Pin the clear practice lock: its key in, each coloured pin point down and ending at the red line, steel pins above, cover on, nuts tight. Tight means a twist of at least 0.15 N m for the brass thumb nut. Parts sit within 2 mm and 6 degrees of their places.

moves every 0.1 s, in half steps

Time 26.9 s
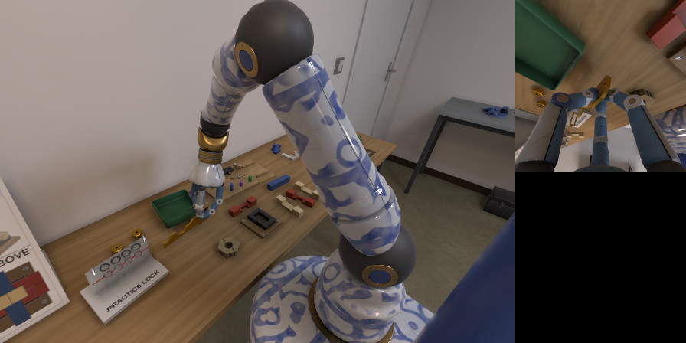C533 R471619375486595473579494439000t500489646i505504645m495504646e509510333

R478510472495500497500
R481504476
R483502479
R483500479
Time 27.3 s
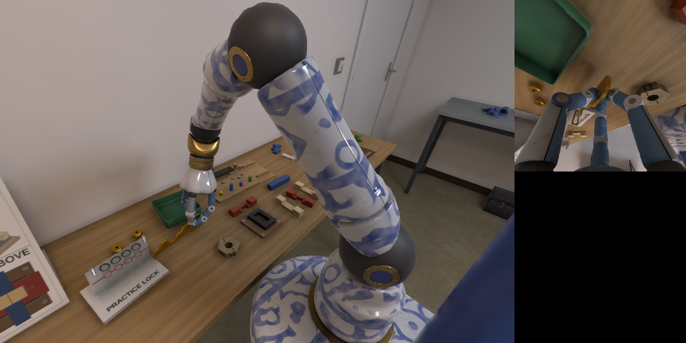C533 R467620369487595472579493439000t500489646i505504645m495504646e507511332

R482498476
R480498473e494500480
R477498469
R476500467
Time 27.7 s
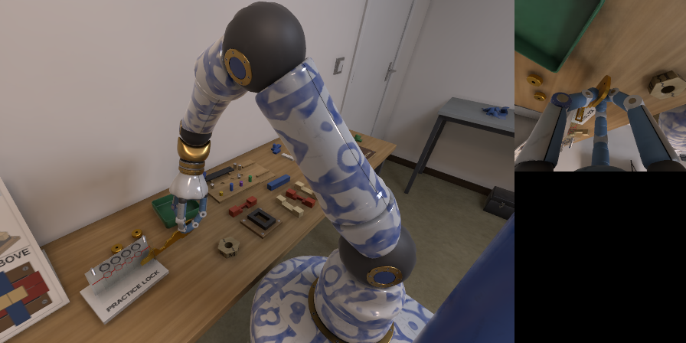C533 R462620363487595472579493440000t500489646i505504645m495504646e506511328

R476500467
R476498467
R475498469
R477500469
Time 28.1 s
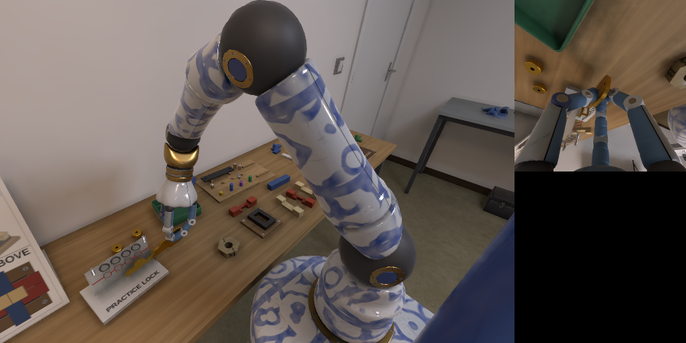C533 R457620356487595472579493439000t500489646i505504645m495504646e506511324

R480502473t500528481
R481502476
R485500480497500501500
R491500487i468480468
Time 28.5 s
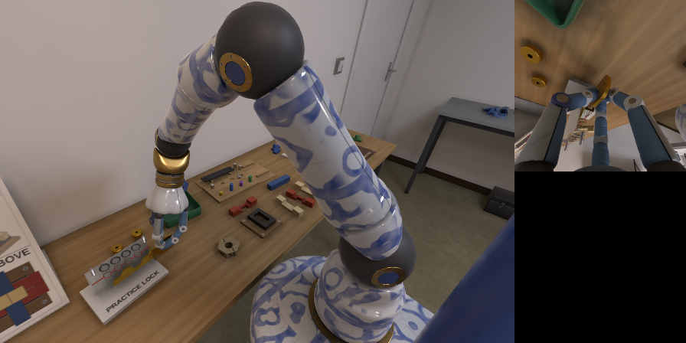C533 R453621351487595471579492440000t500489646i505504645m495504646e505512322

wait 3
Rt500522487i474484478m525484478
Rt500508496i490494494m510494494
R501498503t500499500i501500500m499500500
R501500503i501500500m499500500
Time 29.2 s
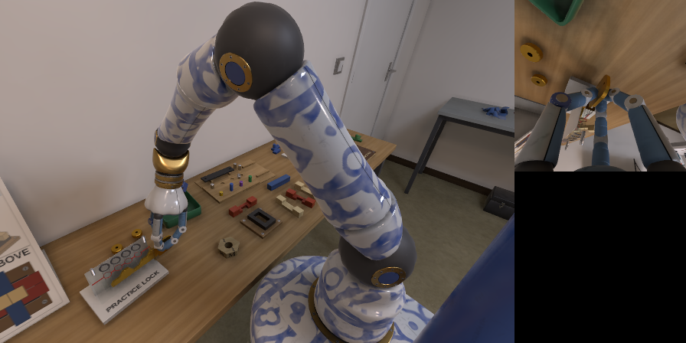C533 R453621351487595471579492440004t500487646i506505646m493506647e505512322

Rt500499499i501500499m499500499
Rt500498499i501500499m499500499
R500500500502500501500t500496499i505502499m495502499
Rt500495500i506502500m493503500
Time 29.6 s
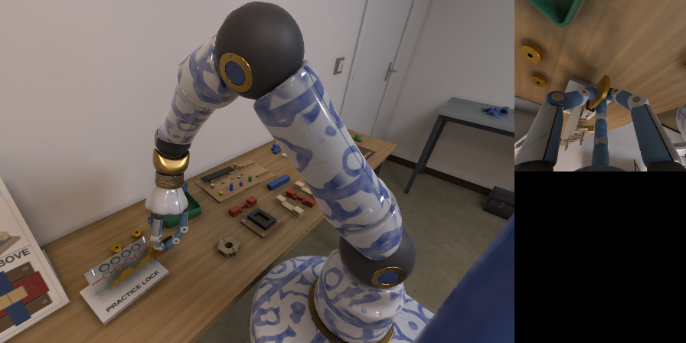C533 R453621351486595471579493440010t500484645i509507645m490507646e505512322

Rt500497501i506502501m492503500
Rt500501501m496501501
hold
R500498500t500501500m498499501
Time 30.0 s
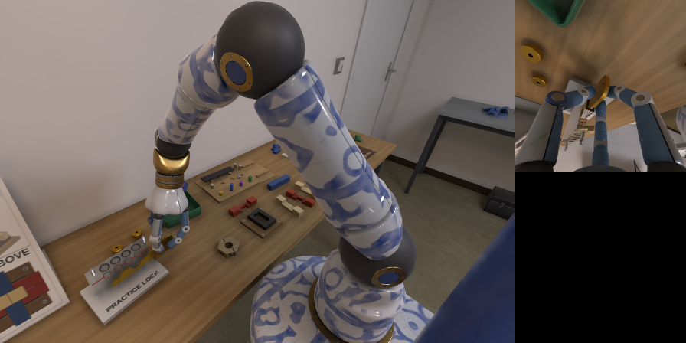C533 R453621351486595471579493440017t500484646i514508646m486509646e505511322

R501498503
R506500507
R508500510
R510500511
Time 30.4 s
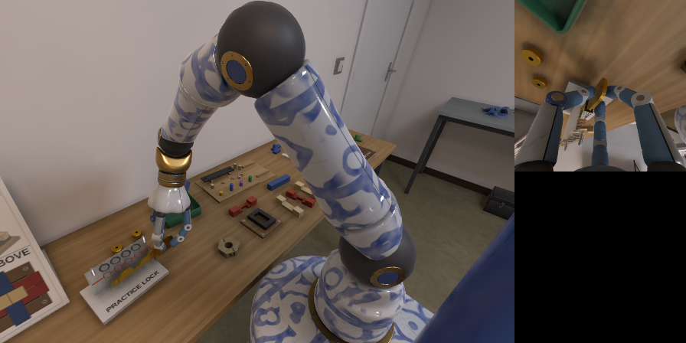C533 R454621352486595471579493440017t500483646i514508646m485508647e505511323

R508500510m501500500
R506500507
hold
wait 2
Rt500504500i496498500m504498500
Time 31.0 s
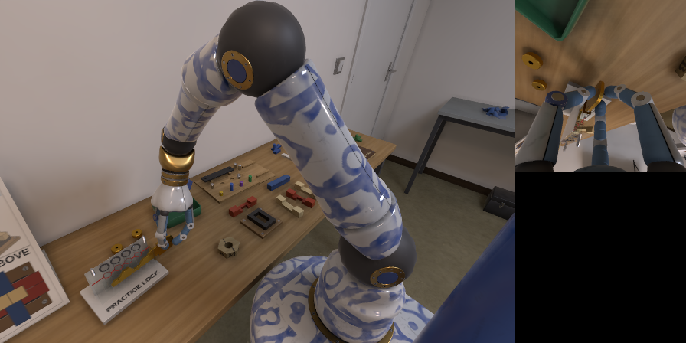C533 R455621354486595471579493440017t500483646i514508646m486508646e505511323

hold
Rt500504500i496498500m504498500
Rt500505500i496497500m504497500
Rt500499500i496497500m505497500
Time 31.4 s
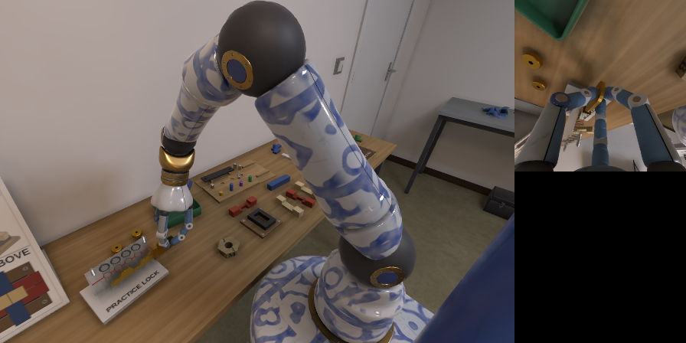C533 R455621353486595471579493440008t500488647i510506647m490507647e505511323

Rt500499500i500499500m505497500
Rm506496499
Rt500505498i496497497m504497497
Rt500509496i490494495m508494494
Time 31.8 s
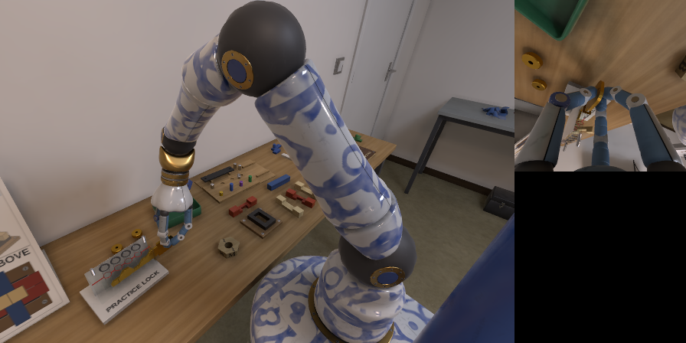C533 R455621353486595471579493440005t500486647i509505647m494505647e505511323

Rt500513494i485492491m512492490
R496498498
R494498493
R492498490
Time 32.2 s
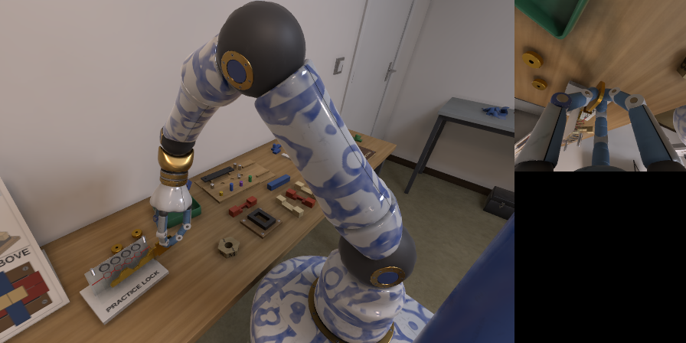C533 R455621353486595471579493440002t500488646i506505646m495505646e505511323

R490500489
R493500490
hold
hold
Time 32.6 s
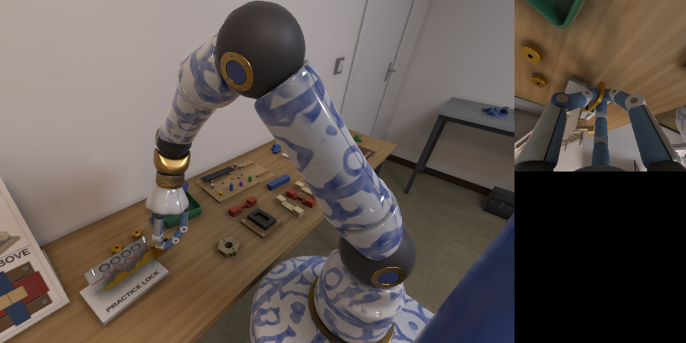C533 R453621351486595471579493440002t500489646i506505646m495505646e505511322

hold
R500498500t500505497i494496496m506496496
R499496502t500499500i499500500m501500500
R501490503i501500500m499500500
R503484503t500499500i501501500m499500500
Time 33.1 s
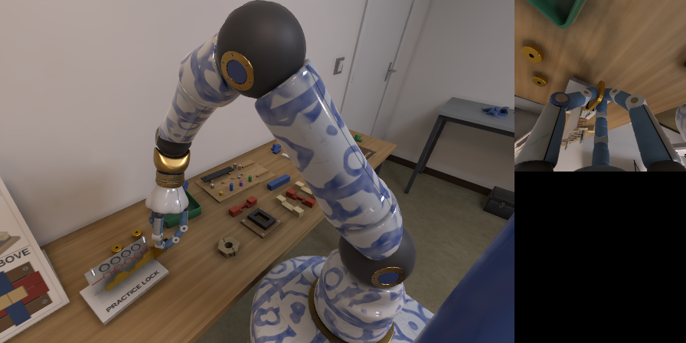C533 R453620351486595471579493440005t500487647i507506646m494506647e505511322

R504470506t500498499i502501499m498500499
R505462509500498500500t500498499m498501499
R508468512500482500500t500494500i508504500m491504500
R511480518503462499500t500495501i508503501
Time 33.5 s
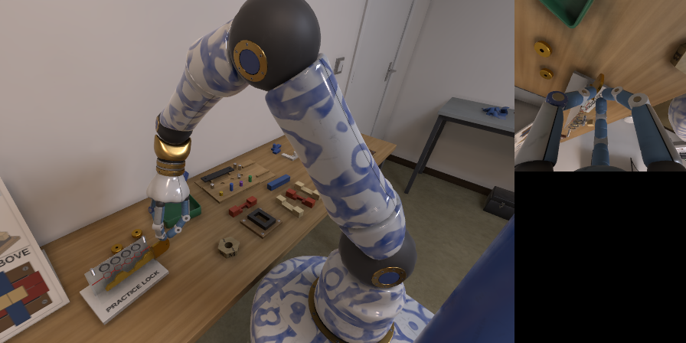C533 R455613353488595471583493444011t500484646i510507645m490507646e508509322

R520490538504436500500
R533496557506414501500
R539500569506404501500
R540500570506400501500m499500500
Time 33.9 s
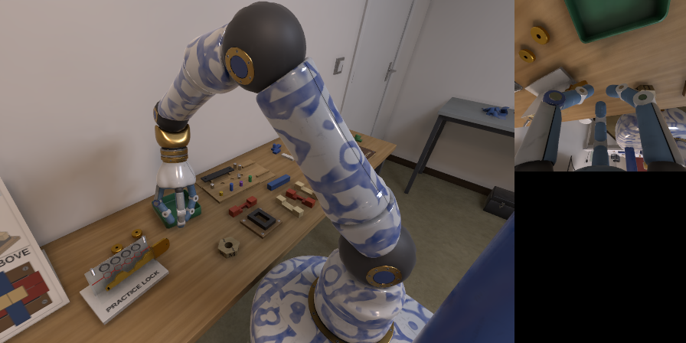C533 R461612365505596473600495500022t500480647i516509646m484510646e506512329

R541500568507400503500
R542500566506402505500
R544500567506400507500
R542500566503400508500
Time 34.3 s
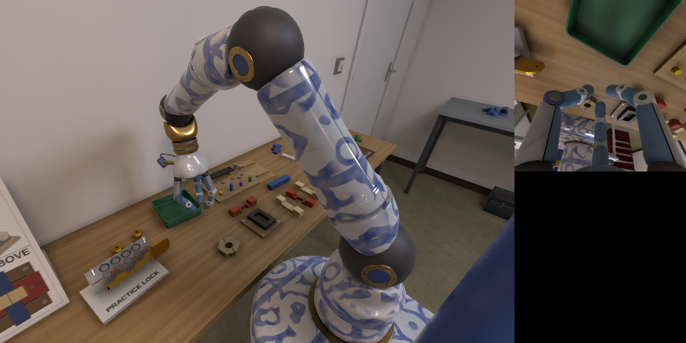C533 R471612380517598487572497569023t500480647i516509646m483510646e507512335

R542498566503402508500
R543498569503400508500
R543500569500400509500
R544500567498400508500
